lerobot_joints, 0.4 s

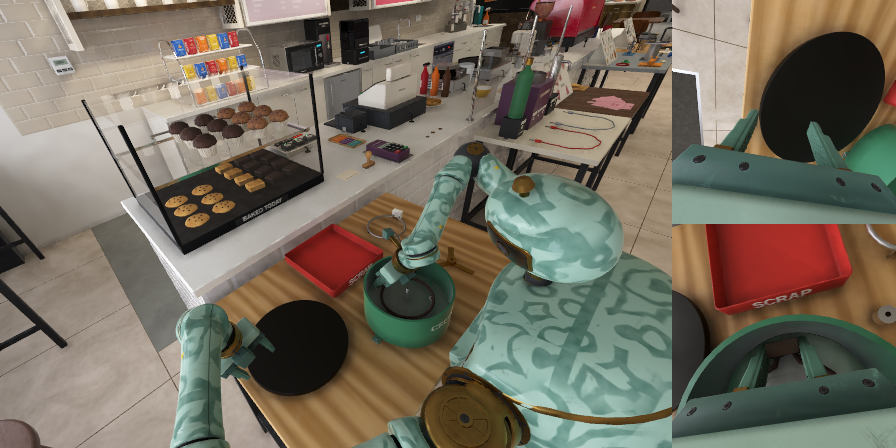R joints 128 18 -112 127 -139 90 -92, 479 -46 68, 53 1 -85, 0 -100 -1, 39. L joints 100 67 -80 95 137 -104 61, 533 345 68, 0 -31 -95, 0 -95 31, 69. Torso joints 195. Base. Camera 90 442 730, 61 -52 -59, -69 -72 -8
{"right_j1.pos": 128.3, "right_j2.pos": 17.9, "right_j3.pos": -112.4, "right_j4.pos": 127.2, "right_j5.pos": -139.3, "right_j6.pos": 89.9, "right_j7.pos": -92.4, "right_grip.pos": 36, "left_j1.pos": 100.0, "left_j2.pos": 66.7, "left_j3.pos": -80.4, "left_j4.pos": 94.7, "left_j5.pos": 136.7, "left_j6.pos": -104.3, "left_j7.pos": 60.9, "left_grip.pos": 62, "t1.pos": 195.1, "forward.pos": 0.0, "left.pos": 0.0, "turn_left.pos": 0.0}

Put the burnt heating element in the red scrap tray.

{"right_j1.pos": 128.5, "right_j2.pos": 17.8, "right_j3.pos": -112.1, "right_j4.pos": 127.1, "right_j5.pos": -138.8, "right_j6.pos": 90.0, "right_j7.pos": -92.7, "right_grip.pos": 27, "left_j1.pos": 100.0, "left_j2.pos": 66.7, "left_j3.pos": -80.4, "left_j4.pos": 94.7, "left_j5.pos": 136.7, "left_j6.pos": -104.3, "left_j7.pos": 60.9, "left_grip.pos": 62, "t1.pos": 195.1, "forward.pos": 0.1, "left.pos": 0.2, "turn_left.pos": 0.0}
